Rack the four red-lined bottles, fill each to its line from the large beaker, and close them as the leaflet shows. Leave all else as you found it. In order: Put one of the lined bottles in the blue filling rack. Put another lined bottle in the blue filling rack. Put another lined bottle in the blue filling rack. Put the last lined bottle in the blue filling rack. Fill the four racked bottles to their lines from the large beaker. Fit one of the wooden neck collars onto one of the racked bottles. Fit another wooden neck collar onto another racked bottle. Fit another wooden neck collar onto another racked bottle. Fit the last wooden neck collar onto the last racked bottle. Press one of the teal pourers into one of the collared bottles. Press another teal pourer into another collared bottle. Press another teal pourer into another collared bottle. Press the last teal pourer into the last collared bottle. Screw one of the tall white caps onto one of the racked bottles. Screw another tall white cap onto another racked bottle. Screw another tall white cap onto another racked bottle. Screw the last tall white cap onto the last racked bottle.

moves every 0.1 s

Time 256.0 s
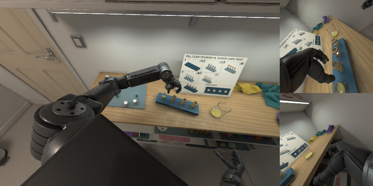C553 R608638263502534594600500498081t513490603i518589604m504590605r489590602l476588586e555610155 L554622348499600501401499488044t512489605i520433605m505433605r492465552l482467547e461592330 E536552

L441495524r500500502
L440498525
L442499524l500500501
L447500522r500500502l500500501
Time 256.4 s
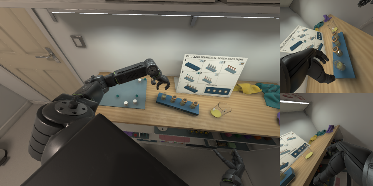C553 R608638263502534594600500498081t513490603i518589604m504590605r489590602l476588586e555610155 L536622355500600501401500488044t512489605i520433605m505432605r492466554l482467549e446589330 E536552

L455500518
L464500514
L474499510r500501501
L484499506
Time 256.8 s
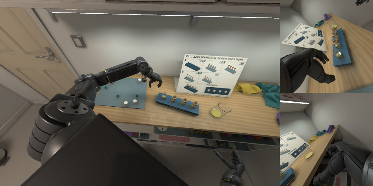C553 R608638263502534594600500498081t513490603i518589604m504590605r489590602l476588586e555610155 L526622360500600500401500488044t512489605i520433605m505432605r492466555l482467550e436586329 E536552

L492499503500500500500
hold
hold
hold
